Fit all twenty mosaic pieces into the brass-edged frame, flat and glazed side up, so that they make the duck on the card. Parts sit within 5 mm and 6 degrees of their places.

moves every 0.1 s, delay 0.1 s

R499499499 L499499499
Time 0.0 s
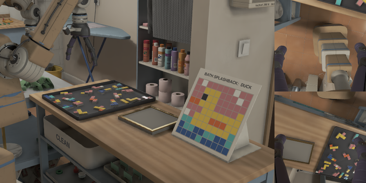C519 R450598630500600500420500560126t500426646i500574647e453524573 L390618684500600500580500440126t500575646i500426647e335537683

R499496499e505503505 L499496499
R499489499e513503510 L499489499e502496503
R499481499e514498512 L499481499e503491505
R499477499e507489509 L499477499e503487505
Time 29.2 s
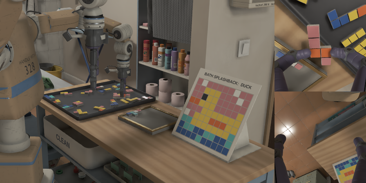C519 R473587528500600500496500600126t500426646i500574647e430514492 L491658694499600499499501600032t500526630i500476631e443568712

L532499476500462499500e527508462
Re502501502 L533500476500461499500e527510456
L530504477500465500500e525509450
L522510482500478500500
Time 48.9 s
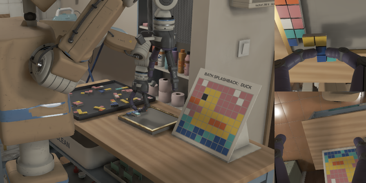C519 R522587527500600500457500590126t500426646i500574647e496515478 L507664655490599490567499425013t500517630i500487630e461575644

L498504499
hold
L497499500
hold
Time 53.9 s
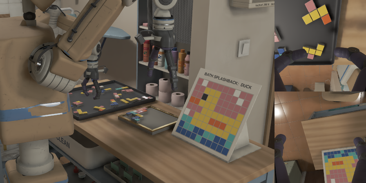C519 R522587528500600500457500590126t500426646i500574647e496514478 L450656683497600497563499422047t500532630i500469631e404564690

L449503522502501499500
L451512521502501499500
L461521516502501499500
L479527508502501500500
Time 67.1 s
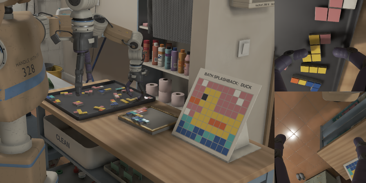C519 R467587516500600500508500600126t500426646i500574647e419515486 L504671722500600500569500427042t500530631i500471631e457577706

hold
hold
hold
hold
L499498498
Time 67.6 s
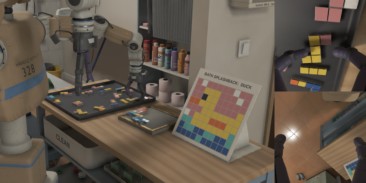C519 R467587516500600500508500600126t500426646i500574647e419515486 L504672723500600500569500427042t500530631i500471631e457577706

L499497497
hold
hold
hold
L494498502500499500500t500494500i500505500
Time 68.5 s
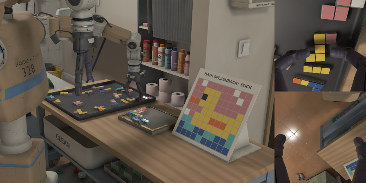C519 R467587516500600500508500600126t500426646i500574647e419515486 L502672724500600500570500429033t500525630i500475631e455577708

Lt500501500i500504500
Lt500499499i500506498
Lt500500499i500501500
L498499500t500500501i500498501
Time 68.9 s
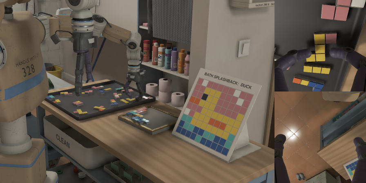C519 R467587516500600500508500600126t500426646i500574647e419515486 L502672724500600500570500429029t500524629i500478630e455577708

hold
L498498499i500498501
hold
hold
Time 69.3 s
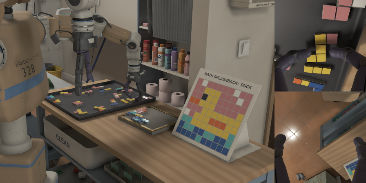C519 R467587516500600500508500600126t500426646i500574647e419515486 L502672724500600500570500429031t500524630i500477631e455577708

hold
L498502499t500494500i500505500
L499504499
L499502498i500505500
Lt500497500i500505500
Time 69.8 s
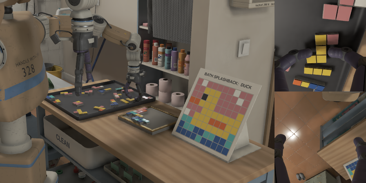C519 R467587516500600500508500600126t500426646i500574647e419515486 L502673724500600500570500429024t500520630i500480631e455578708

Li500505500
Lt500498500i500505500
Lt500497500i500505500
Lt500496500i500501500
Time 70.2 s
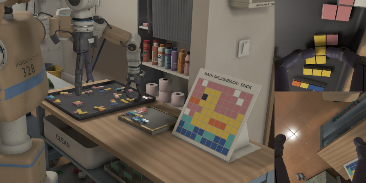C519 R467587516500600500508500600126t500426646i500574647e419515486 L502674724500600500570500429015t500517631i500485631e455578708

Lt500500499i500502499
Lt500498497i500506496
hold
L499498499t500497499
L499493499t500496499i500506498
L498486499500499499500t500496498i500507497
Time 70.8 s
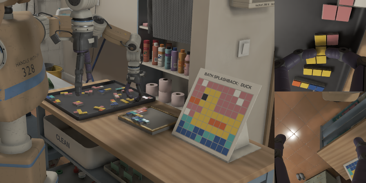C519 R467587516500600500508500600126t500426646i500574647e419515486 L502673724500600500570500429013t500516630i500486630e455578708

L499475498500493499500t500495497i500508497
L499467494500487500500
L502469479500477501500
L505477463500469501500t500494497i500509495
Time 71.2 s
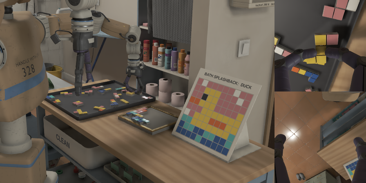C519 R467587516500600500508500600126t500426646i500574647e419515486 L502663722501600500580499440013t500516630i500487631e453572711

L507486452500465500500
L508494448500465500500e513497487
L509498449499465501500e518496479
L509498449499465500500e518498478
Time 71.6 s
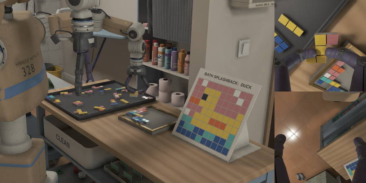C519 R467587516500600500508500600126t500426646i500574647e419514486 L506658701501600500599499488013t500516630i500487631e455570708

L508499449500465500500e519499476
L508499447499464500500e519497472
L508499449499464500500e518500469
L508500452499467500500e517502468
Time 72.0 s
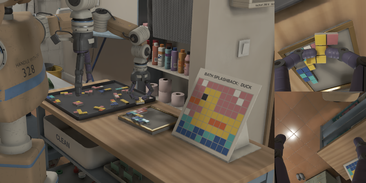C519 R467587516500600500508500600126t500426646i500574647e419515486 L510659679501600500591500541013t500516630i500487631e463568698

L505508463500476500500e515504471
L503515475500486500500
L501515487499494500500
L499511496
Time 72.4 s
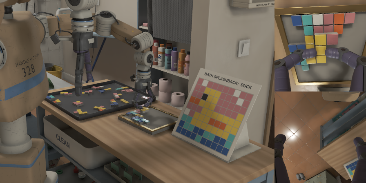C519 R467587516500600500508500600126t500426646i500574647e419514486 L513664664500600500575500567013t500516630i500487631e469570687

L499504500
L499500500500500499500
hold
hold
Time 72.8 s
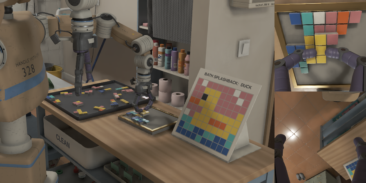C519 R467587516500600500508500600126t500426646i500574647e419515486 L513666664500600500574500567013t500516630i500486631e469572686

hold
hold
L499499501
hold
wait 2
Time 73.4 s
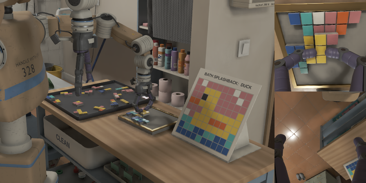C519 R467587516500600500508500600126t500426646i500574647e419515486 L513666664501600500574500567013t500516630i500486631e469573686

L501499496501501500500
L503501493501502501500
L501500494
hold
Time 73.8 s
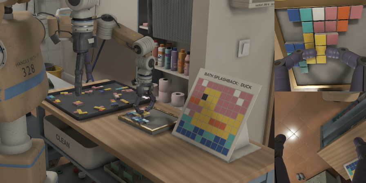C519 R467587516500600500508500600126t500426646i500574647e419515486 L514667662499600501575500566013t500516630i500486631e470573683

L499498500500500499500
hold
hold
L498504500
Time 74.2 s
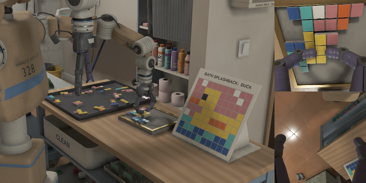C519 R467587516500600500508500600126t500426646i500574647e419515486 L515667662500600501575500566013t500516630i500486631e470573682

L498508500
L497506500
L497501500
L497498500500500500500
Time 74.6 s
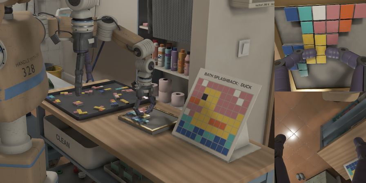C519 R467587516500600500508500600126t500426646i500574647e419515486 L514670662500600501575500566013t500516630i500487631e470575682

L498498500
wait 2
Lt500496498i500507496
Lt500499499i500503499
Lt500501500i500499500
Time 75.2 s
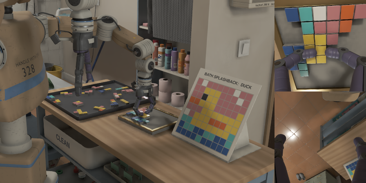C519 R467587516500600500508500600126t500426646i500574647e419515486 L514669662500600501575500566013t500516630i500487631e470575682

Lt500503500i500496500
Lt500504500i500495500
Lt500503500i500495500
Lt500501500
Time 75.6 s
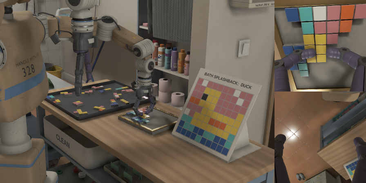C519 R467587516500600500508500600126t500426646i500574647e419515486 L514669662500600501575500566018t500519630i500484631e470575682

hold
L498498500t500499500
L498492500
L498485500500499500500
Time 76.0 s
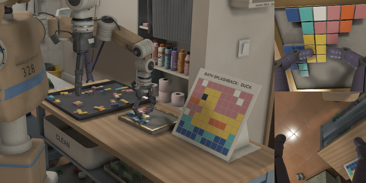C519 R467587516500600500508500600126t500426646i500574647e419515486 L514669662500600501575500566022t500520630i500481631e470575682

L497473501500495500500
L493463502500490500500
L479461506500484500500e489473522
L464466511500480501500e482467530
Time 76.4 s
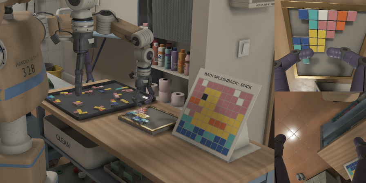C519 R467587516500600500508500600126t500426646i500574647e419515486 L512656663501600501567499574022t500519630i500481631e469569686

L451476516500479501500e476472535
L445487518499479501500e472486538
L448494516499480501500e472500537
L458495513500484501500e477500527
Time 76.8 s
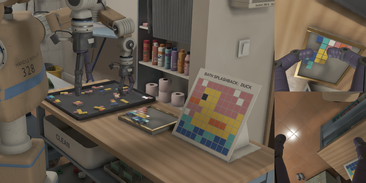C519 R467587516500600500508500600126t500426646i500574647e419515486 L492648670501600500541499591022t500519630i500481631e458558703

L474497508500490502500e487496513
L490498502e497498503
hold
hold
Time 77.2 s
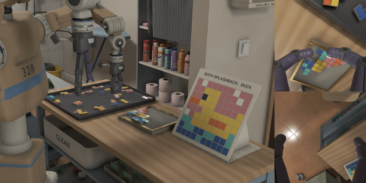C519 R467587516500600500508500600126t500426646i500574647e419515486 L483647673500600500530500595022t500519630i500481631e451557710

L499499500500500500500
hold
B498500504
B494499515
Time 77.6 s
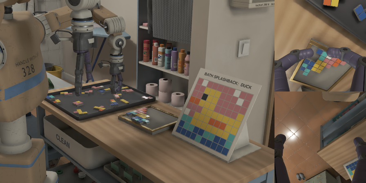C519 R467587516500600500508500600126t500426646i500574647e419515486 L483647673500600500530500596022t500519630i500481631e451557710

B489498530
B483497545
B478495557
B476495564
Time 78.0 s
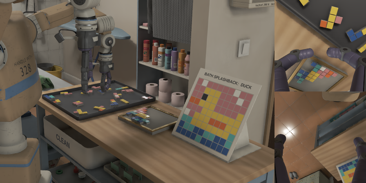C519 R469587524500600500497500600126t500426646i500574647e423515489 L467647682500600500519500598022t500519630i500481631e435557715

B475495567
B475494567
B478495559
B481496551
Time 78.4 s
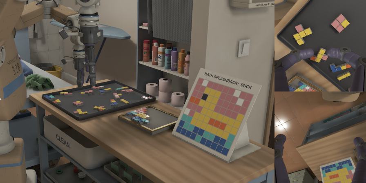C519 R469587540500600500477500597126t500426646i500574647e432515496 L436647694500600500499500600022t500519630i500481631e399557720

B486497537
B491499522
hold
hold
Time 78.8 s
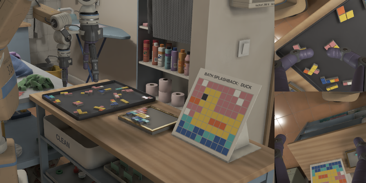C519 R468587547500600500468500595126t500426646i500574647e437515501 L421647697500600500490500599022t500519630i500481631e378558719

hold
L498498498
hold
hold
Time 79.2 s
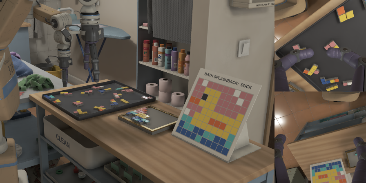C519 R468587547500600500468500595126t500426646i500574647e436515501 L421647697500600500490500599022t500519630i500481631e377557719

hold
hold
L489499512500495500500t500511501i500490500
L477501525500490500500t500513500i500488500
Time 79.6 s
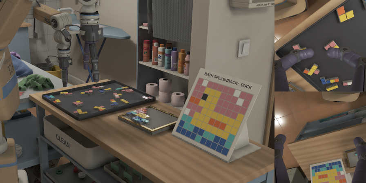C519 R468587547500600500468500595126t500426646i500574647e436515501 L421647698500600500489500599022t500519630i500481631e377557719

L471508531500487500500
L471518532500485500500
L478531525501485500500
L486539515501486500500
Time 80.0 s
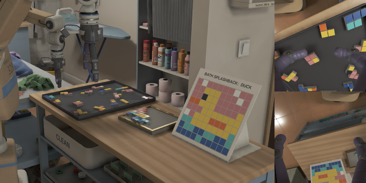C519 R468587547500600500468500595126t500426646i500574647e436515501 L410653711500600499469501595046t500532630i500469631e363563724

L493538507501488500500
L497531501501491500500
L499520498
L499512498500499499500
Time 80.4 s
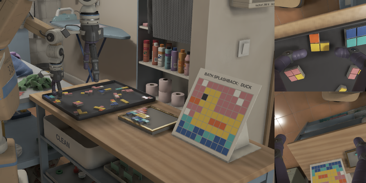C519 R468587547500600500468500595126t500426646i500574647e436515501 L407669714499600500454499589047t500532630i500469631e363570725

L499505498
hold
L500498499
hold
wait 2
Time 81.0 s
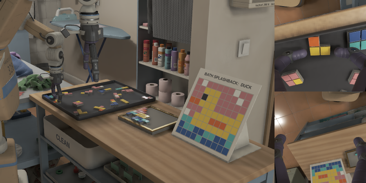C519 R468587547500600500468500595126t500426646i500574647e436515501 L407672714500600500454500589047t500532630i500469631e363572725

hold
L500498498
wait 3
L499502499t500496500i500505500
L498505499
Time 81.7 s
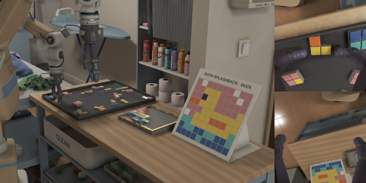C519 R468587547500600500468500595126t500426646i500574647e436515501 L407672714500600500454500589047t500532630i500469631e364572725

L498503500i500505500
Lt500494500i500505500
Li500505500
Li500505500
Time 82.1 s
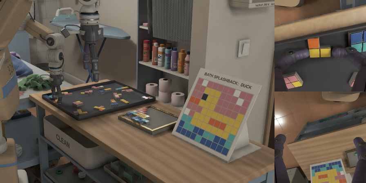C519 R468587547500600500468500595126t500426646i500574647e436515501 L407673714500600500454500589036t500527630i500474631e364572725

Lt500501499i500502499
Lt500499498i500505497
Lt500498498
Lt500496499i500506498
Li500506498
Lt500495499i500507498
L500496498t500494498i500508497
L500492498500501500500i500509497
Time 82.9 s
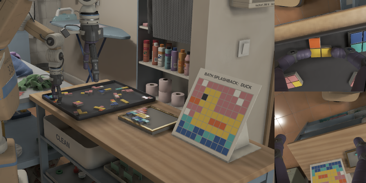C519 R468587547500600500468500595126t500426646i500574647e436515501 L407673714500600500454500589033t500526630i500477630e364572725

L499485499500505500500
L499479499500512500500
L502475499500522500500
L506473499500532500500
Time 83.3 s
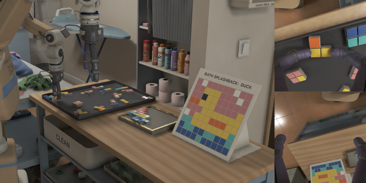C519 R468587547500600500468500595126t500426646i500574647e436515501 L407668714500600500462500593032t500526630i500477631e362570725

L514478498500536500500
L522484498500536500500
L527491498501536500500
L529496498501537500500
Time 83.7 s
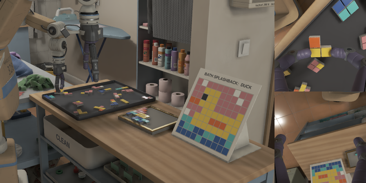C519 R468587547500600500468500595126t500426646i500574647e436515501 L413659714500600499513501599032t500526630i500477631e366566724

L529498497500537500500e533494489
L528498497500536500500e531492488
L527498498501535500500
L528498498501537499500
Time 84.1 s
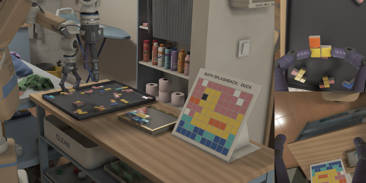C519 R468587547500600500468500595126t500426646i500574647e436515501 L426658713499600500564501577032t500526630i500477631e379563720

L528498498500536499500e527503486
L527498498500534500500
L524498498500525500500
L518496498501513499500
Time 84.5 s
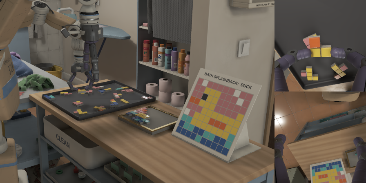C519 R468587547500600500468500595126t500426646i500574647e436514501 L439658713499600500595501533032t500526630i500477631e391563713

L511495499501505499500
L505495499
L501496499
hold
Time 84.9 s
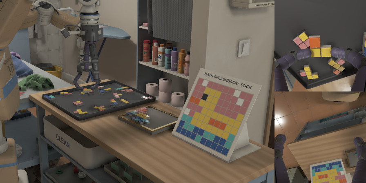C519 R468587547500600500468500595126t500426646i500574647e436515501 L445657713499600500598501521032t500526630i500477631e396563710

hold
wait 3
L498499500
hold
hold
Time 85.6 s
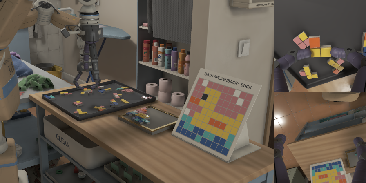C519 R468587547500600500468500595126t500426646i500574647e436515501 L445657713500600500598500521032t500526630i500477631e396563710

hold
B502499497
B508495489
B517490477
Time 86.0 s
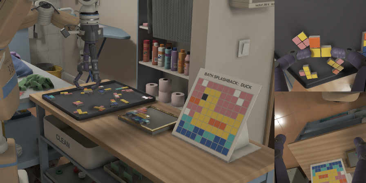C519 R468587546500600500469500595126t500426646i500574647e436515500 L446657712500600500598500520032t500526630i500477631e396563710

B525486466
B531482459
B535480454
B536479451
